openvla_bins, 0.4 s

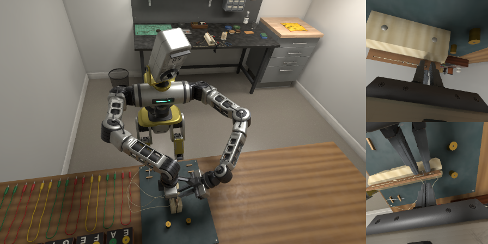R -60 314 870, -6 69 72, 18 72 -67, 1. L -9 312 883, -84 47 27, 18 72 -67, 14. Base. Camera 1808, 7 -69 -72

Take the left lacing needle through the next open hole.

134 127 129 128 128 128 0 128 128 128 128 128 128 33 128 128 128
